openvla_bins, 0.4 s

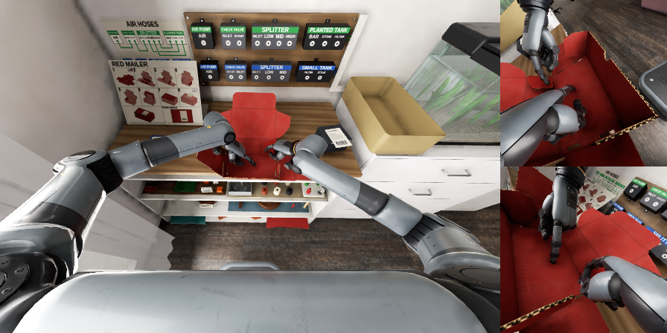R 120 -32 750, -6 50 86, -57 -73 38, 0, tips 35 77 95, 30 110 121, 6 40 65, -13 38 59. L -79 -13 749, -32 59 74, -93 -6 -36, 0, tips 34 -82 88, 33 -144 95, 6 -40 64, -13 -38 59. Base. Head 0 55. Camera 1423, 0 -57 -82

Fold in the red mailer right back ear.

138 132 121 118 103 129 0 128 128 128 128 128 128 128 128 128 128 128 128 128 128 128 128 128 128 0 128 128 128 128 128 128 128 128 128 128 128 128 128 128 128 128 128
